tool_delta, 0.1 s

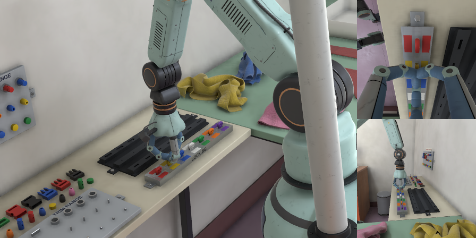R -83 822 1350, 0 100 1, -40 -1 92, 0, tips 0 -6 131, 5 3 131, -6 3 132. Base. Camera 855, -3 46 89, 100 7 0

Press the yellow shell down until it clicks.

R501499497500500500519t500518485i477486476m524487476 B500500500
